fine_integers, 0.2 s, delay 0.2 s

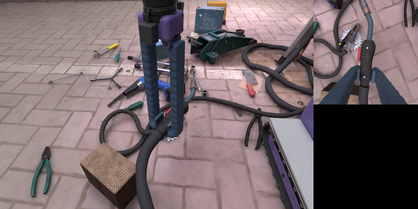R 115 598 211, 0 -2 -100, -50 -87 2, 34. Camera -284 554 630, 75 12 -65, 13 -99 -4
11460,59778,21134,30167,-8040,37,3393

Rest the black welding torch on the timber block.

12256,68980,21814,30528,-7308,-90,2811
